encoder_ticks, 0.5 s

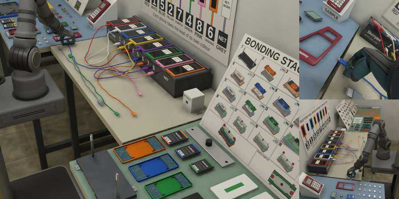R joints -47 20 15 115 -62 36 119, 336 363 -3, -3 21 -98, 100 -8 -5, 0, tips 15 32 90, 16 45 91, 6 37 61. Torso joints 474. Base. Camera -144 -1402 802, 41 74 -54, 88 -47 2
1511,2279,2223,3361,1338,2458,3406,0,15,32,90,16,45,91,6,37,61,474,0,0,2048

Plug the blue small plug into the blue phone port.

1527,2244,2237,3350,1400,2493,3352,0,15,36,89,16,42,90,5,36,60,474,0,0,2048
